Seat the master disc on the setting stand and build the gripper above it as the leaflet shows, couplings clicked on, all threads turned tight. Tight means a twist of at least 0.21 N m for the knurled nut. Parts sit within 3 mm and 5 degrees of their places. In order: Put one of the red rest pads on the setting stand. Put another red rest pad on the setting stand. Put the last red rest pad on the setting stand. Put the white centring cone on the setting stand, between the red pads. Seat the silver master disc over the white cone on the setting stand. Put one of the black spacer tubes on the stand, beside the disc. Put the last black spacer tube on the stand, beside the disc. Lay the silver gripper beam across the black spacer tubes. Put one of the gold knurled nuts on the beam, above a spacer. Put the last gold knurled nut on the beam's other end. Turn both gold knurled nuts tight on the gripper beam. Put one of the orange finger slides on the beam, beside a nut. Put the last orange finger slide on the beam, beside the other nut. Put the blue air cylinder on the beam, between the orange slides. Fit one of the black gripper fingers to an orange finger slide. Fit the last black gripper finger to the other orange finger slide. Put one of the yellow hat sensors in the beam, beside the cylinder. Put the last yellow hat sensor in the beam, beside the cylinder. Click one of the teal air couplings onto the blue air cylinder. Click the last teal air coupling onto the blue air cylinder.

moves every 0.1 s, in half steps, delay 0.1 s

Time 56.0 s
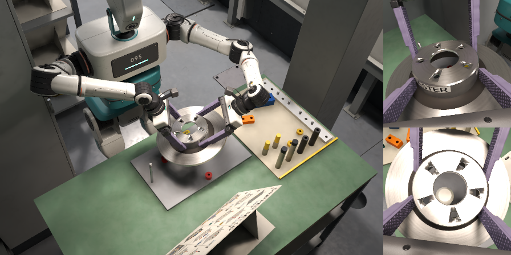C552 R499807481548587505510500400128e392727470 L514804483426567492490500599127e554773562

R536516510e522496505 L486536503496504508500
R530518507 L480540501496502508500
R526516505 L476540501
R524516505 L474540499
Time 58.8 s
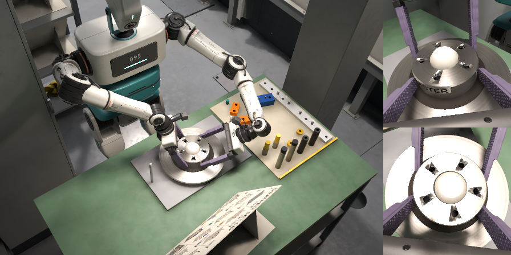C552 R501840483538592504508501400128e414736469 L517840484416554493491499600126e551794560

R520496501499500488510 L482504497498502494510
R512498499499500484500e488496499 L490502496499502486500
R502498500499500484500e480498493 L500502498501502480500
R492498498499500488500 L508500500501502480500
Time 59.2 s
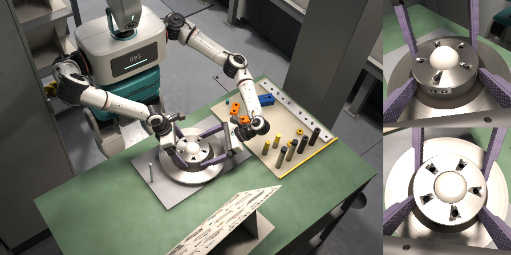C552 R501840483544590504508500400128e412736469 L516840484420560494492499600128e552793561

R482498497500500490500e474496493 L520496501499500480500
R480494497500500492500e468502489 L520490501499500482500
R488474501e461510484 L512470499499500488500
R496452500e457514480 L504450500
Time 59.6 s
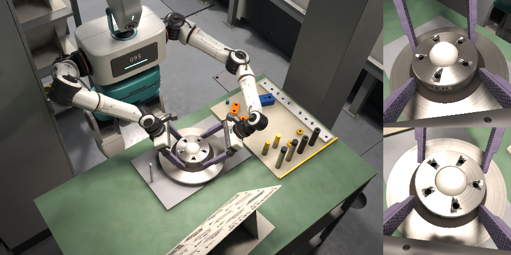C552 R497839483549587504508500400128e406736467 L520838484429570494492500600128e553788562

R498450500e465508487 L502444500500498500500
R498456498500496502500e476500495 L502448500500494502500
R492452492498488506500 L506444500500484502500
R479446485496480510500 L512434499500476502500
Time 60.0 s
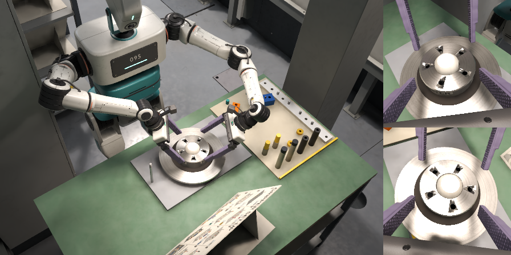C552 R497829482549587505511500401128e399737464 L520827484430571492488500599128e555783563

R457450470495472512500 L524432501500470502500
R440458454493470514460 L538436502498466502500
R428468443493468514460 L552450508498464502500
R423472437491468514460 L565464513498464504500
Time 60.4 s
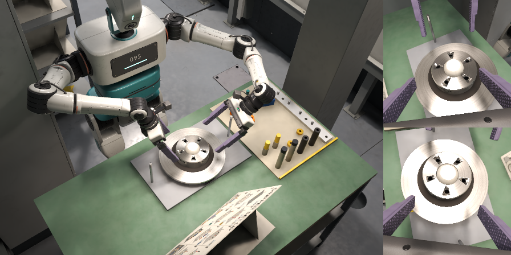C552 R486818475539592510531497405128e389739462 L527813484433570475465501594128e560778573

R419476435491468514500 L573478515500466504500
R419476433489470514500e458502504 L573490517500470502460
R419476431489470516460e464498506 L567500515498474502460
R419474433489468516460e470500505 L561504513498478502460
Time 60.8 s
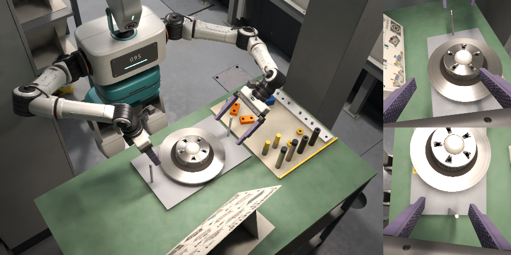C552 R469812461527596511553494415088e377742462 L542809488440569458443500582127e563777586

R419474431489468516460e472502505 L573506515500476500460
R417476429489470514466e474500505 L589508516500470500460
R419474431489470514500e478500505 L601508516498468502460
R419474431489468516500e484500505 L607510514498466502460
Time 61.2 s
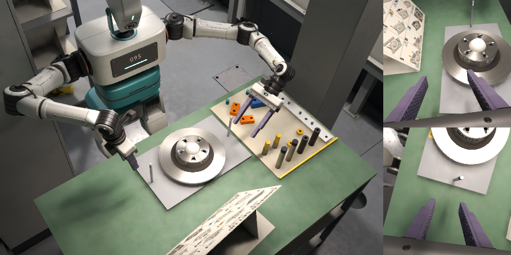C552 R451807446515598509572495431048e370743463 L560810491449568447428500569069e564777594

R421476431489468516500e486498505 L609512511498464500480
R425482435489470514500e486498505 L608510507498464500500
R442498448489474512500 L610510505498464500500
R461512466490478510500 L612510501500464500500
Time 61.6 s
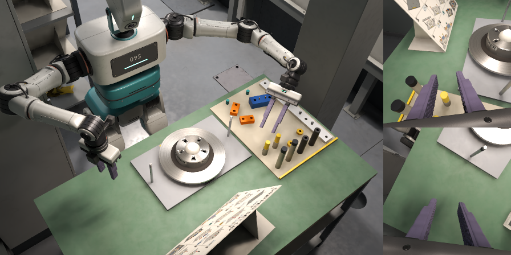C552 R434802433504600504587498450044e366743464 L584813493464566434412500547038e564778599

R481510481494488506500 L612510497500464500500
L612508495498464500500
L610512497498462498500
L604514498498464498500
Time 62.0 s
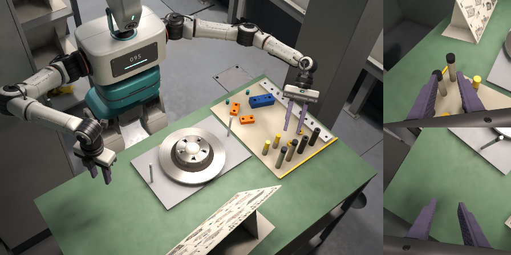C552 R431804430500600500590500457044e364744464 L611815493486565426402499519038e564778592

L580522499498470498500
L552526498498476498500
L524518499500486498500
L508504500
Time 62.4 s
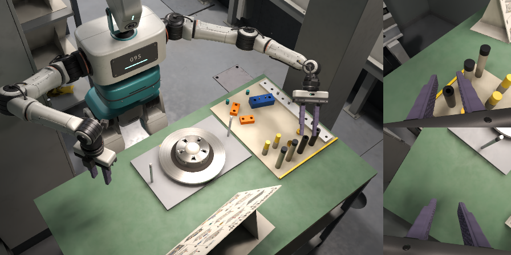C552 R431804430500600500590500457044e364744464 L623820493498564423400500502038e564779589

L500500498500498500500
hold
hold
L500518502
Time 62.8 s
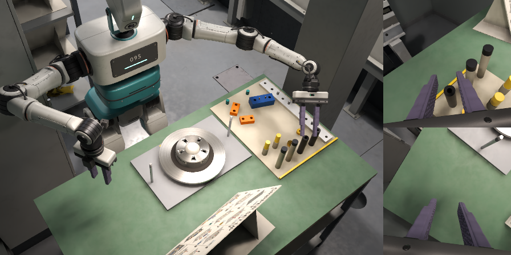C552 R431804430500600500590500457044e364744464 L623820492500564423400500501038e564779589

L498534502
L498544500
L500542500
L500536500
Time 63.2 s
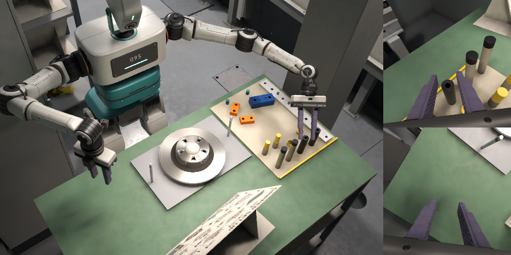C552 R431804430500600500590500457044e364744464 L623827492499564424400500501038e564782590

L500526500
L500512500
L500504500
hold
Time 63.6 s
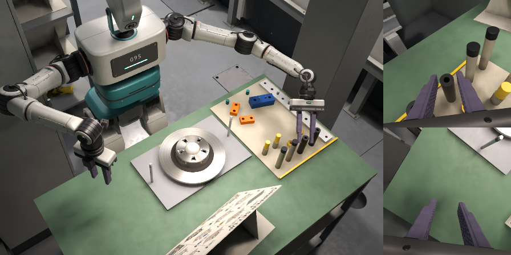C552 R431804430500600500590500457044e364744464 L623832493500564423400500501038e563785589

L500500500500500500462
hold
hold
hold
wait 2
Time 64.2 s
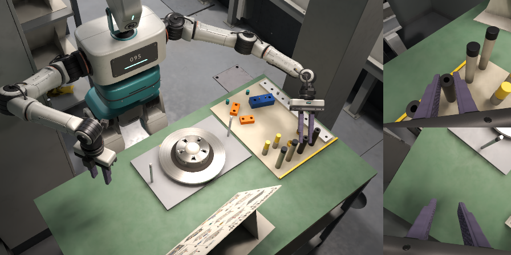C552 R431804430500600500590500457044e364744464 L623832493499564423400500501025e563785589

L500496500
L500476500
L498454500
L498448500
